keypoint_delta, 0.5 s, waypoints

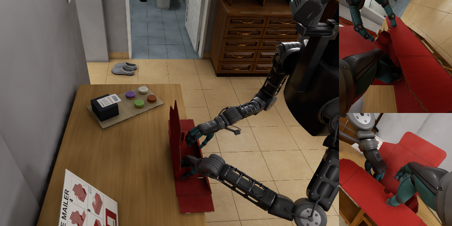R 166 930 840, -51 82 -26, -74 -57 -36, 70, tips 15 5 125, 21 89 125, 4 89 126, -12 90 122. L 112 999 724, -44 90 -8, 22 3 -97, 0, tips 14 -40 123, 19 -53 125, 4 -51 124, -12 -49 120. Base. Camera 1017, 3 66 75, 100 -5 0

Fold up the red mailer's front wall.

R473512497486490495512510507t501510500m500500500r500500500 L504524498507504498507505498t506468483i500519491m501509496r500503499 B500500500
